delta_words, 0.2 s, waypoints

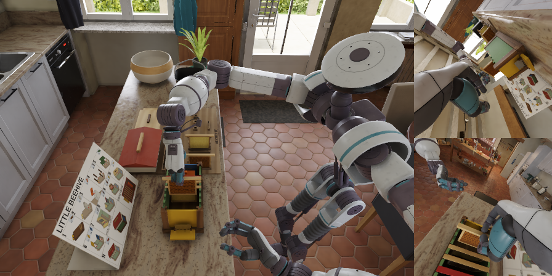R -87 801 667, 9 100 0, -7 1 -100, 0, tips 24 42 133, 28 69 136, 9 55 79. L 76 834 440, -97 -24 -1, -1 7 -100, 26, tips 21 -35 153, 29 -81 154, 6 -81 155. Base. Camera 1986, 1 66 75, 100 -2 0

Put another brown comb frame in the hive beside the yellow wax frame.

R down 28 tipaway 0t501506497i501494497m500500500 L left 1 up 1 tipaway 0 open 1t500501501i500501500m500500500 B500501500
